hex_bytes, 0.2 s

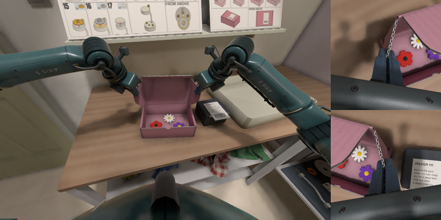R 137 289 426, -24 87 43, 86 -2 52, 2. L -122 288 414, 22 87 45, 88 2 -47, 2. Base. Head 0 43. Camera 469, 0 68 73, 100 0 0

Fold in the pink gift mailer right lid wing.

7E17828016C584C9EAF8A7E588780C92085260DF91800800800800800
